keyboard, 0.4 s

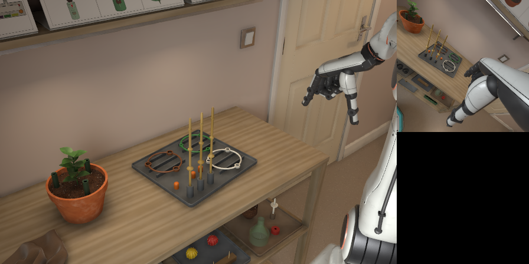R 388 549 1030, 0 100 0, -70 0 72, 97, tips 21 -16 175, 22 143 178, 9 62 112, -15 57 97, -31 54 93. Camera 887, 1 52 85, 100 -1 0

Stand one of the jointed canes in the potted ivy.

> a16 r1 i1 l2 x12 thumb 0 11 1 index 0 -15 2 middle 0 0 -6 ring 1 0 -2 little 1 0 -4
